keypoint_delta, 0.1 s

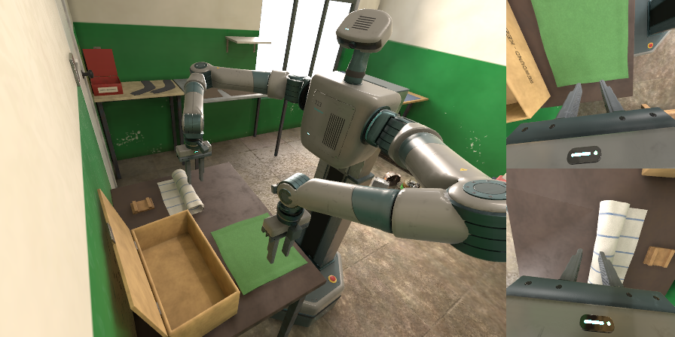R -177 666 822, 0 100 0, -87 0 -50, 40. L 143 637 455, 0 100 0, 87 0 50, 45. Base. Camera 739, 6 58 81, 99 -10 0

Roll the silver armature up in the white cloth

R504511503500501499500501499 L500500500500500500500500500 B500500500
